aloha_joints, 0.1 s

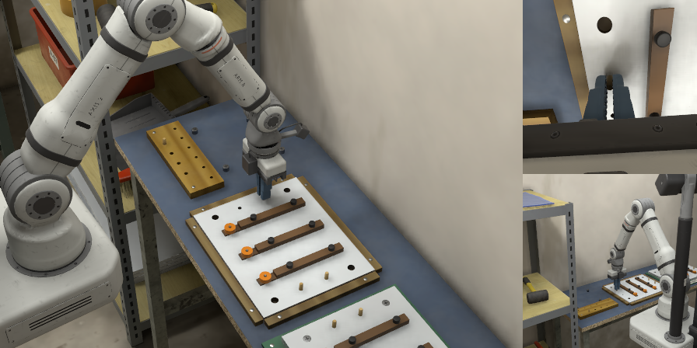R joints 7 34 116 0 30 -2, 528 -54 38, 0 0 -100, -8 -100 0, 6. Torso joints 544. Base. Camera -238 -1203 1344, 41 62 -67, 84 -55 0
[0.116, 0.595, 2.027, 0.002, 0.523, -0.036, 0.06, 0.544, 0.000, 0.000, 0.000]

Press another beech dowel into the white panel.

[0.116, 0.608, 2.026, 0.002, 0.512, -0.036, 0.00, 0.544, 0.000, 0.000, 0.000]
